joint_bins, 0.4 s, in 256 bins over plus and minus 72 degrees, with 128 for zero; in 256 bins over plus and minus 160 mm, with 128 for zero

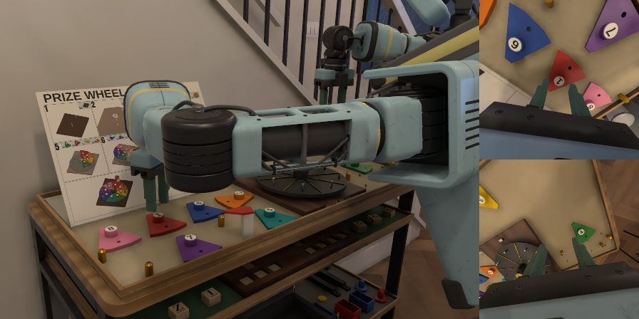R joints 137 31 -93 95 -75 95 -101, 519 -140 190, -1 0 -100, -26 -97 0, 50. L joints 109 75 -79 98 88 -92 -127, 479 475 61, 0 0 -100, -50 87 0, 38. Torso joints 367. Base. Camera -234 851 408, 73 -61 -30, -64 -77 2

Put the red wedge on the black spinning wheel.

128 128 128 128 128 128 128 117 125 128 127 128 127 132 128 89 128 128 128 128
